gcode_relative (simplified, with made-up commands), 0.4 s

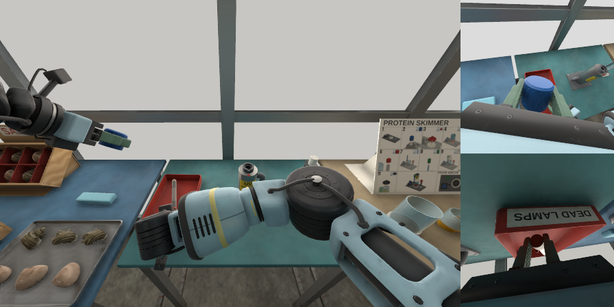R 494 198 39, 64 21 -74, -30 95 1, 23. L 540 302 301, 64 -27 -72, -39 -92 0, 49. Base. Head 2 36. Camera 210 3 504, 81 2 -59, 3 -100 0

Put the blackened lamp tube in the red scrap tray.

T1 G91 G1 X0.7 Y-0.2 Z-16.7 A0.0 B0.0 C0.5 S37.5
T2 G91 G1 X0.0 Y0.0 Z0.0 A0.0 B0.0 C0.0 S39.1
